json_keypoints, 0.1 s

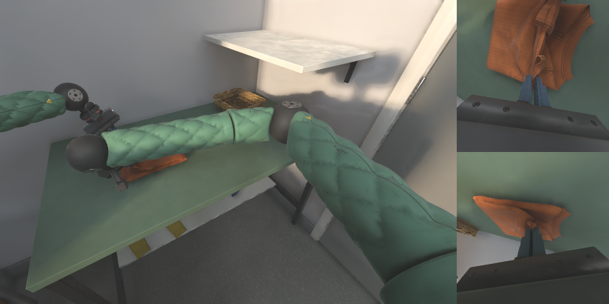R 602 362 70, 66 8 -75, -57 71 -42, 3. L 724 448 71, 10 -45 -88, -56 71 -43, 7. Base. Head 3 39. Camera 147 12 509, 77 3 -64, 5 -100 1
{"right": {"points": [523.5, 352.7, 160.1, 608.8, 353.5, 75.0, 595.8, 369.8, 65.2]}, "left": {"points": [712.0, 502.3, 177.4, 716.8, 457.4, 65.4, 732.1, 438.1, 77.1]}, "base": [0.0, 0.0, 0.000], "head": [0.050, 0.681]}

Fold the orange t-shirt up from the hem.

{"right": {"points": [517.4, 360.8, 144.2, 603.3, 360.7, 59.9, 592.2, 374.7, 50.9]}, "left": {"points": [705.9, 510.2, 161.0, 712.6, 463.4, 49.8, 727.9, 444.1, 62.3]}}
